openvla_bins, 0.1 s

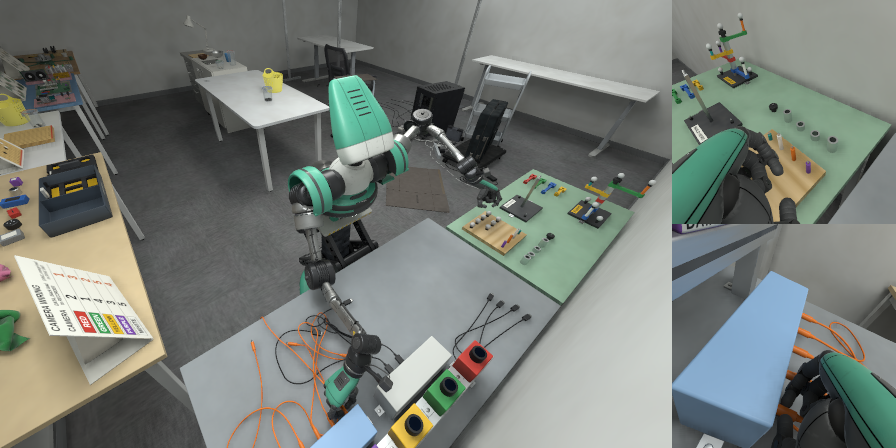R 23 530 793, 11 86 50, -84 35 -42, 1, tips 15 35 106, 18 57 110, 7 45 63, -10 43 56, -22 42 51. L 665 -68 1219, 9 97 25, -98 13 -17, 14, tips 17 -27 107, 17 -68 108, 6 -43 74, -10 -40 66, -21 -39 59. Base. Camera 1748, 2 -74 -68

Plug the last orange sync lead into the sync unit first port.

127 124 127 128 128 128 12 128 126 128 128 130 128 128 128 128 128 128 128 128 128 128 128 128 128 128 128 128 36 128 128 128 128 128 128 128 128 128 128 128 128 128 128 128 128 128 128
